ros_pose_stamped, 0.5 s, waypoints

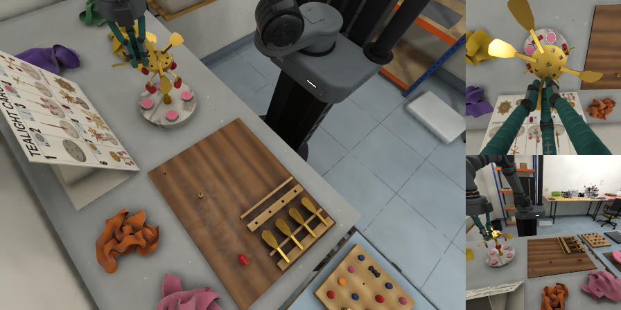R 519 -221 213, 1 0 -100, -61 79 0, 16. Base. Camera 708 310 700, -35 -29 -89, -75 66 8
pose: {position: {x: 0.5194, y: -0.2208, z: 0.2134}, orientation: {x: -0.324, y: 0.946, z: -0.001, w: 0.006}}
gripper: {position: 0.0160}
base: {forward: 0.0000, left: 0.0000, turn_left: 0.000}

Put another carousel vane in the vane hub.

pose: {position: {x: 0.5194, y: -0.2208, z: 0.2292}, orientation: {x: -0.324, y: 0.946, z: -0.001, w: 0.006}}
gripper: {position: 0.0213}
base: {forward: 0.0000, left: -0.0001, turn_left: 0.000}
